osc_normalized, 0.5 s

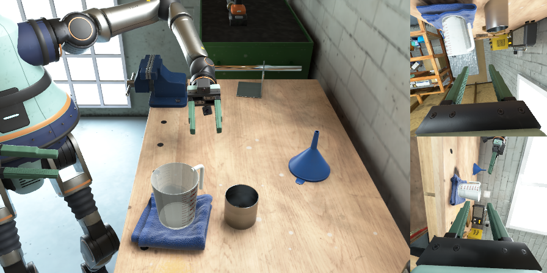R 415 13 175, 46 86 -20, 11 17 98, 40. L 495 338 174, 81 -57 -16, 58 81 4, 48. Camera 1048 -87 652, -64 49 -58, 60 80 0

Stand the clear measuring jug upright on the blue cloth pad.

[0.000, 0.000, 0.000, 0.000, 0.000, 0.000, -0.01, -0.014, 0.020, 0.041, 0.000, 0.000, 0.000, -0.20]
